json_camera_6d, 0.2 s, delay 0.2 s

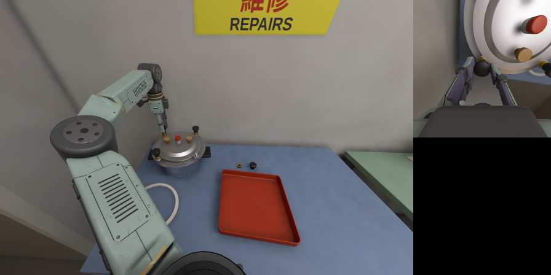R -218 -55 682, 0 79 61, 12 61 -79, 32. Base. Camera 562, 0 -79 -61
{"arm": {"position": [-0.218, -0.055, 0.682], "rotation": [0.992, -0.076, 0.096, 0.122, 0.606, -0.786], "gripper": 0.032}, "base": [0.000, 0.000, 0.000]}

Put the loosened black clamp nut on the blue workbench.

{"arm": {"position": [-0.215, -0.066, 0.674], "rotation": [0.993, -0.072, 0.090, 0.115, 0.606, -0.787], "gripper": 0.022}, "base": [0.000, 0.000, 0.000]}
